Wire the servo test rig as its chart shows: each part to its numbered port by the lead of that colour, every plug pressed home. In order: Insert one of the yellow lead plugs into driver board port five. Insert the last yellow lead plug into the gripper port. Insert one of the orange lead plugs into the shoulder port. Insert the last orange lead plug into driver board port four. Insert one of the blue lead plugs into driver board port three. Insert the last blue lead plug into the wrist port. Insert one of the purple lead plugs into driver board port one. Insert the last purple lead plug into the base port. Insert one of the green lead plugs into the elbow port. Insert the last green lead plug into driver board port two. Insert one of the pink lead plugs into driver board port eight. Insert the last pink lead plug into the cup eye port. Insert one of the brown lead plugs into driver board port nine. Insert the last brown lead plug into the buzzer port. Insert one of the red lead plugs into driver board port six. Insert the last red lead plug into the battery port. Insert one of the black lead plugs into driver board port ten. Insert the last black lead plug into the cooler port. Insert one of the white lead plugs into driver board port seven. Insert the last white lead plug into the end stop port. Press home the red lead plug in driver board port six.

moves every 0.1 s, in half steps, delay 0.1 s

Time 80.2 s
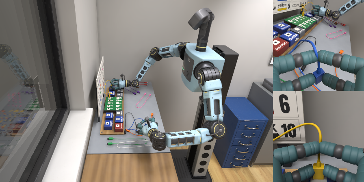C529 R451695628400506496496498600000t519497608i519507609m481513607r481487607e548632652 L520679481471522593590472534000t519505609i519493609m481488607r481513608e608664451

Rm500484486 L496498505498498499500
R500514500t500506494i500488489m500488491r500512491 L492494512490488497500
R500508500t500493499i500502497m500499498r500501498 L490490522480478495500
R501504503t500485500i500513500m500507501r500493501 L487486531473470491500
R504500502t500486501i500515501m500508502r500491502 L487482536471468490500
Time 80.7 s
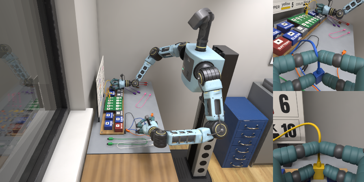C529 R451695628400506496496498600000t519495608i519507608m481514607r481487607e548632652 L519679482466528590587473541000t519505609i519493609m481488607r481513608e611664452

R514490503t500488501i500512502m500508502r500491502 L491482538469468490500
R531482500m500504501r500495501 L494482539471470490500m500503499r500497499
R555478502r500499500 L496484545472470489500i500513491
R572476504 L493486550473470487500
